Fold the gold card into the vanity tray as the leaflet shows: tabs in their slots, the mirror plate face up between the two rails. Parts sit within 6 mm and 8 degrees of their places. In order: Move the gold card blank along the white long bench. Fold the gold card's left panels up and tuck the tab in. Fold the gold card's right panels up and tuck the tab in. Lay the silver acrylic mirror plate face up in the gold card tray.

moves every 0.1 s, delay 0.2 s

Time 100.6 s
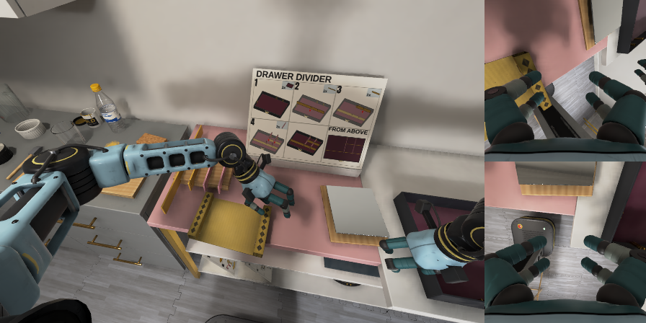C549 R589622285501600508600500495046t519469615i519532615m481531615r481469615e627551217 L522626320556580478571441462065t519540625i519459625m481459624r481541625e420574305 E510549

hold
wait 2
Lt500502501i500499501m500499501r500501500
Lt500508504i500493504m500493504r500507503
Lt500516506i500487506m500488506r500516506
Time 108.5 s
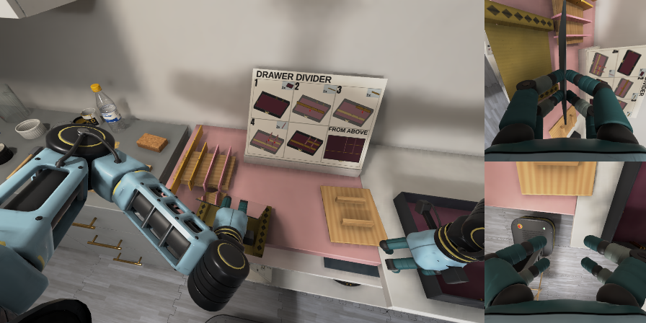C549 R589623285501600508600500495046t519469615i519532615m481531615r481469615e627551217 L493615311503563578520424561000t518506629i519493630m481493630r481505630e430566310 E510549

hold
L501502498501496504500e518495504
L502503496503493508500e542477508
L504507496504493511500e554472507
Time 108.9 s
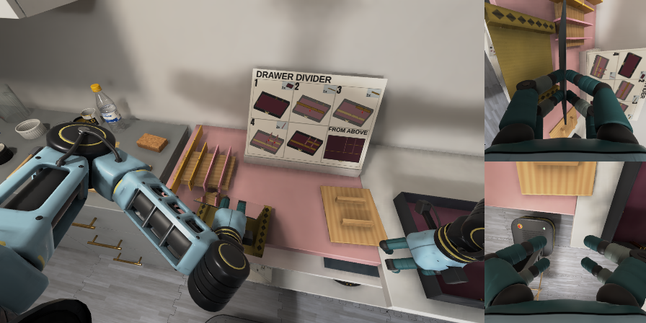C549 R589623285501600508600500495046t519469615i519532615m481531615r481469615e627551217 L493616311501563577521424562000t518506629i519493630m481493630r481505630e431565311 E510549

L505510496505495512500e554474503
L505514496504498511500e542488499
L505515495504499508500e534494498
L504515495503500505500e527500496
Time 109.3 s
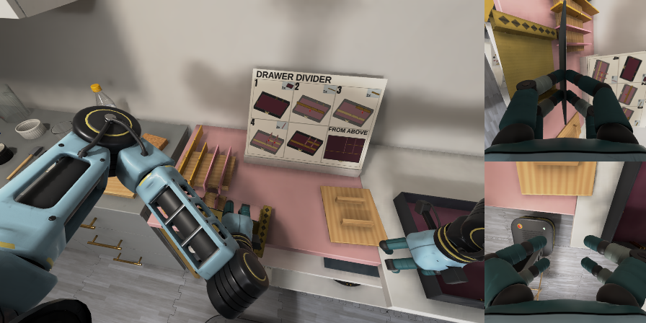C549 R589623285501600508600500495046t519469615i519532615m481531615r481469615e627551217 L494618310489559580526424560000t518506629i519493630m481493630r481505630e448558312 E510549

L504513495503501501500e521501496
L503510495502501498500e513499498
L500508496501501495500e508497498
L495509496501500492500e506493499
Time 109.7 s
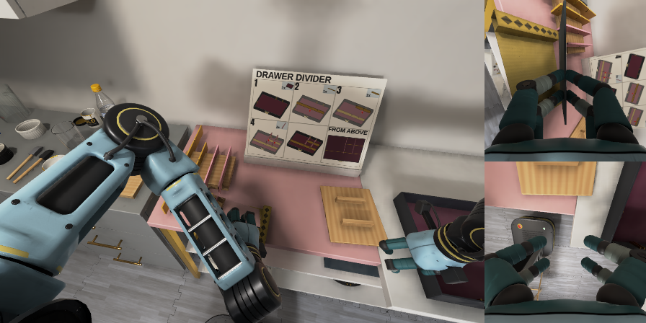C549 R589623285501600508600500495046t519469615i519532615m481531615r481469615e627551217 L496623309486555582530423556000t518506629i519493630m481493630r481505630e457558311 E510549

L491511496501500490500e504491500
L488515495501499489500e506493499
L488519493501499489500e511497497
L490523489503498490500
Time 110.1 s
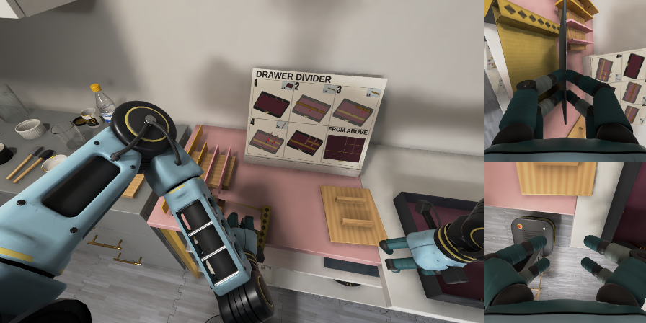C549 R589622285501600508600500495046t519469615i519532615m481531615r481469615e627551217 L495626308491555583523420555000t518506629i519493630m481493630r481505630e458555311 E510549

L492527485504498492500
L493530483504497493500
L494530484503498494500
L495522489502498496500
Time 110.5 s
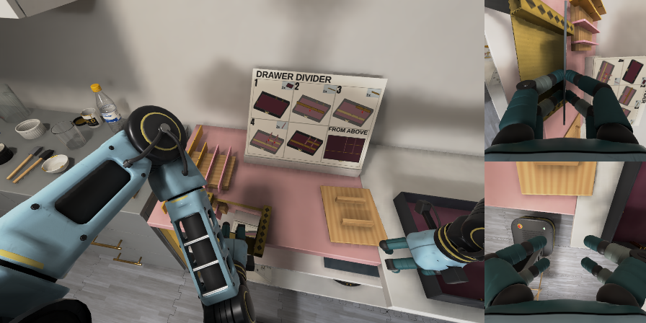C549 R589622285501600508600500495046t519469615i519532615m481531615r481469615e627551217 L492635304496552585512415552000t518505629i519493630m481493630r481505630e464562309 E510549

L497511494
Lt500481489i500535475m500536472
L499500499499500500500
L499500499
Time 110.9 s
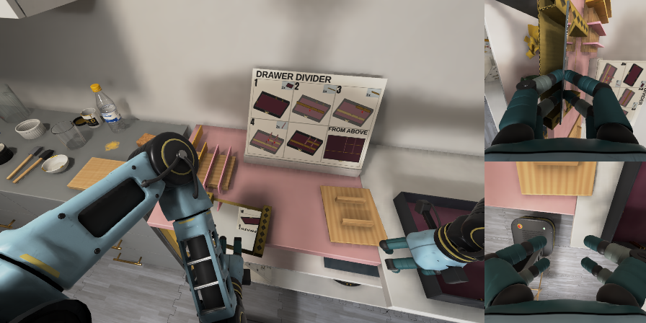C549 R589622285501600508600500495046t519469615i519532615m481531615r481469615e627551217 L491642301497549587507413550000t518505629i519492631m481492631r481504630e465568307 E510549

hold
L499502499t500490495i500520489m500521488r500482489
L499505499498500500500t500501500i500501500m500500499r500499500
L498508499497500500500t500502500i500498500m500498500r500502500
L498509499496500501500t500504500i500496500m500496500r500504500
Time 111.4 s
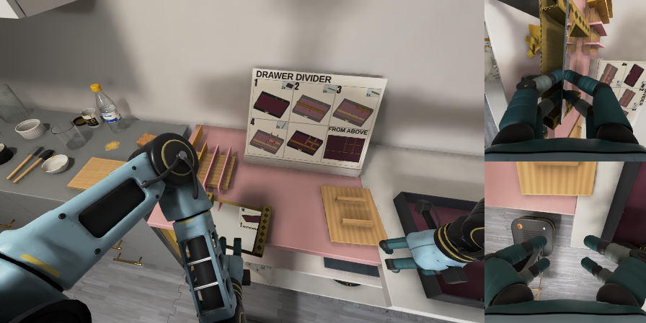C549 R589622285501600508600500495046t519469615i519532615m481531615r481469615e627551217 L491643301497551586506414551000t518506629i519490632m481490631r481505630e465568307 E510549

L498509500494500501500t500511501i500491499m500491499r500513500
L499507501491499501500t500517502i500483499m500483499r500522500
L499505501489499500500t500515502i500483499m500487500r500517501
L498502499488499500500i500486498m500492500r500510501
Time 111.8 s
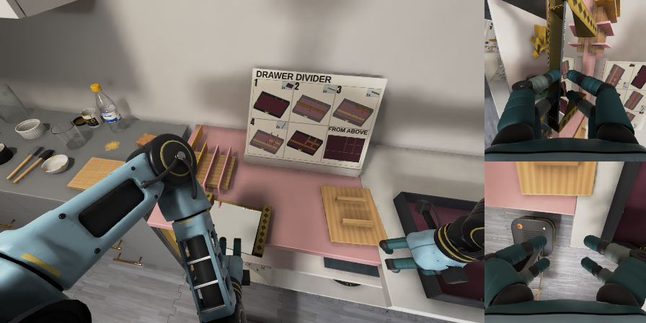C549 R589622285501600508600500495046t519469615i519532615m481531615r481469615e627551217 L491646301496556583507417556018t518516630i519481631m481482631r481516630e463568308 E510549

L497501497488499500500t500504500i500494499
L497501496488499500500t500502500i500502500
L497501496489499500500i500505501
L498501496490499499500
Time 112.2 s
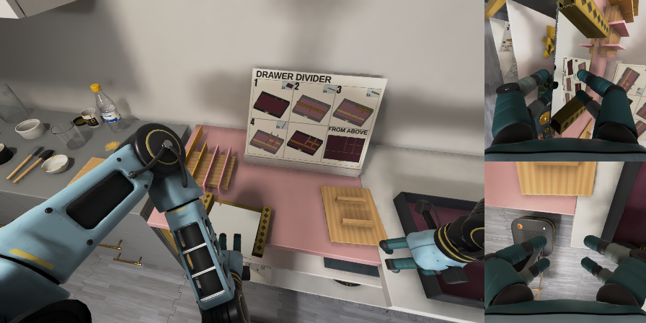C549 R589622285501600508600500495046t519469615i519532615m481531615r481469615e627551217 L490647300495568573506427568038t518525631i519471630m481474631r481526631e458565310 E510549

L497502495492500500500
L497502493494500500500
L497502493496504499500
L497501494497510497500m500500501e496490502
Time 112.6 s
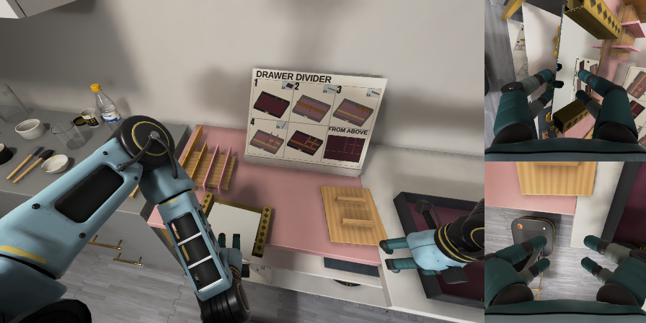C549 R589622285501600508600500495046t519469615i519532615m481531615r481469615e627551217 L490648299494574567506433574035t518525631i519474631m481474631r481526631e455563311 E510549

L498500496498515495500e495484503
L498499498499518494500m500501500
L499499502499516494500
L500499507
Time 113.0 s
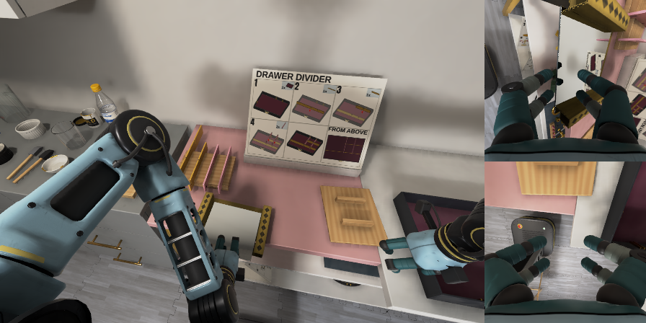C549 R589623285501600508600500495046t519469615i519532615m481531615r481469615e627551217 L490648298510576565515435574035t518525631i519474631m481474631r481526631e453559312 E510549

L501499511500505498500
L502499512
L502500511
L502500508
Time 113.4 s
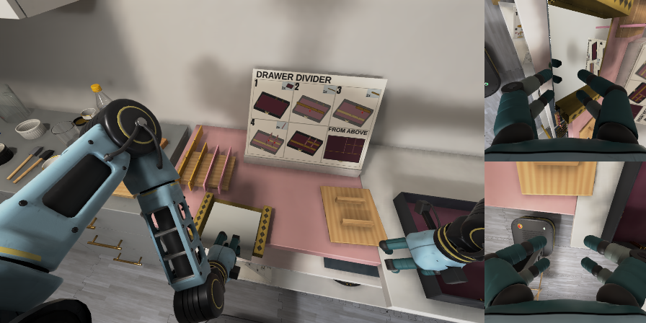C549 R589623285501600508600500495046t519469615i519532615m481531615r481469615e627551217 L491648301516576564518434573035t518525631i519474631m481475631r481526631e450555312 E510549

L501500505
hold
L499499501
hold
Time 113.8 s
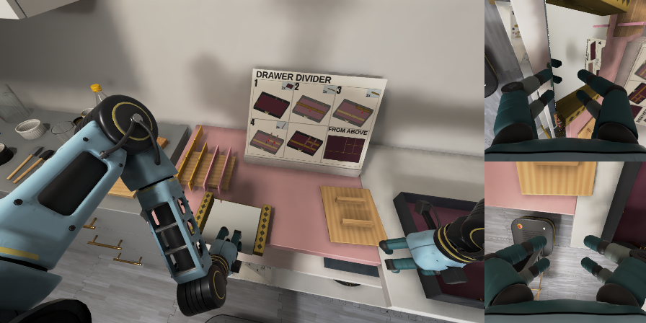C549 R589623285501600508600500495046t519469615i519532615m481531615r481469615e627551217 L491648303516576563518435573035t518525631i519474631m481475631r481526631e449554313 E510549

hold
hold
L499500501
L500500503
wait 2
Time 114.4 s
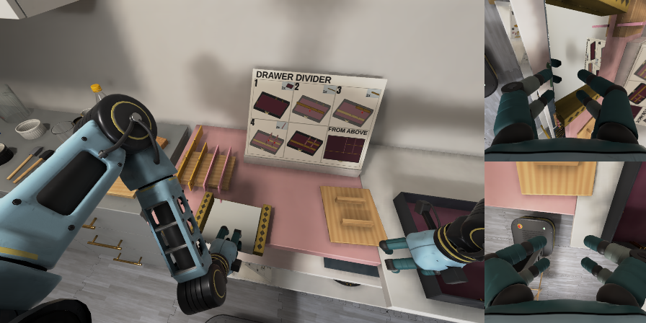C549 R589623285501600508600500495046t519469615i519532615m481531615r481469615e627551217 L491648304516575564518434573035t518525631i519474631m481475631r481526631e449554313 E510549

L498499495500499500500
L498496491499498500500
Re500501501 L497487490496498501500e497488500
L498475493491499502500e488469500
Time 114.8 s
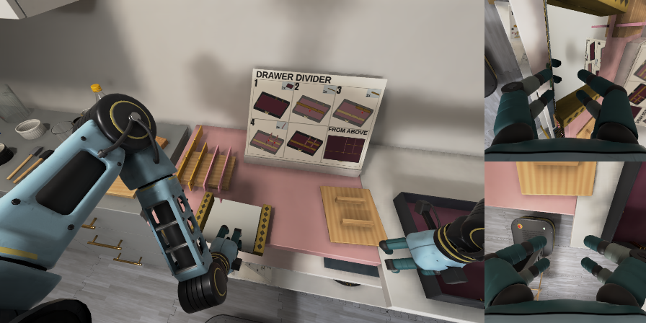C549 R589623285501600508600500495046t519469615i519532615m481531615r481469615e627551217 L491648303515576563518435574035t518525631i519474631m481475631r481526631e449554313 E510549

L498464497486500504500
L499456501481500505500
L501454506479500505500
L502455509479500505500
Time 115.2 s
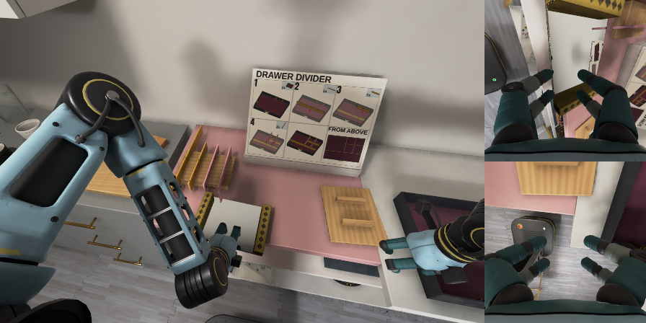C549 R589622285501600508600500495046t519469615i519532615m481531615r481469615e627551217 L490637302511584552519446582035t518525631i519474631m481475631r481526631e442541312 E510549

L503463508482500503500e469460483
L503472506486500502500e480472486
L502484504
hold
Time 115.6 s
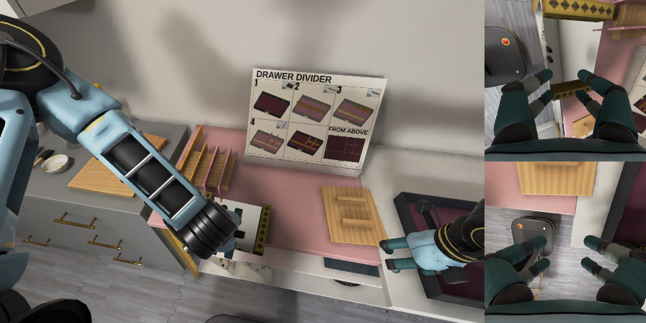C549 R589622285501600508600500495046t519469615i519532615m481531615r481469615e627551217 L491625304507594533521466592035t518525631i519474631m481475631r481526631e431526307 E510549

L500498500
hold
hold
hold
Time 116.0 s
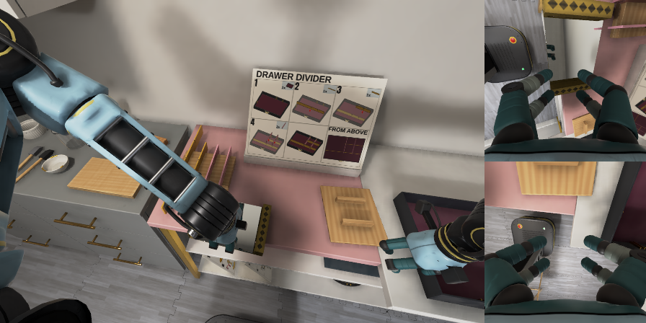C549 R589623285501600508600500495046t519469615i519532615m481531615r481469615e627551217 L492623304507595530521469593035t518525631i519474631m481475631r481526631e430524306 E510549

hold
hold
hold
hold
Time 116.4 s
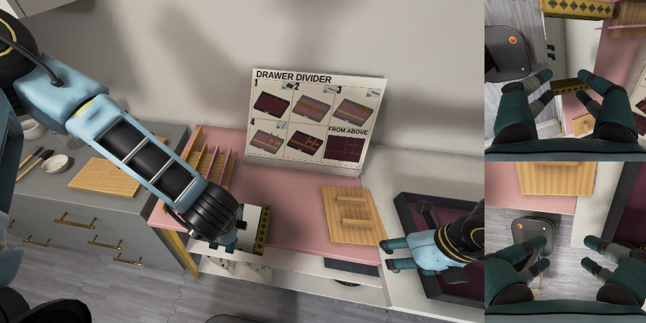C549 R589623285501600508600500495046t519469615i519532615m481531615r481469615e627551217 L492623304507595530521469593035t518525631i519474631m481475631r481526631e430524306 E510549

hold
hold
hold
hold
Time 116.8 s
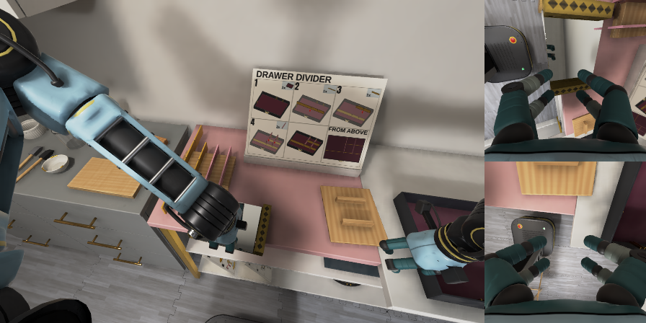C549 R589623285501600508600500495046t519469615i519532615m481531615r481469615e627551217 L492623304507595530521469593035t518525631i519474631m481475631r481526631e430524306 E510549

done
